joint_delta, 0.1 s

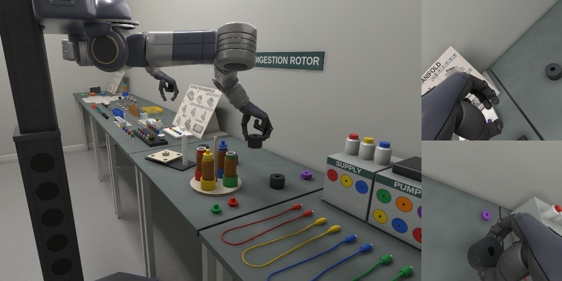R joints 37 89 -109 95 48 -69 95, 555 -182 955, 0 0 -100, 92 -39 0, 44, tips 14 18 124, 24 77 125, 6 77 125, -10 43 56, -22 42 51. L joints 91 91 -94 107 84 -49 9, 452 378 1033, 0 0 -100, -99 15 0, 23, tips 15 -28 124, 24 -66 125, 6 -66 125, -10 -40 66, -22 -39 60. Torso joints 637. Base. Camera -85 -975 1245, 48 83 -29, 87 -50 -1

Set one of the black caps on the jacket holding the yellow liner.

R497499500496501501499485t502529492i498485497m500486496r500499500l501500500 L497499499496500500498499t500500500i500501500m500500500r500500500l500500500 B456467500
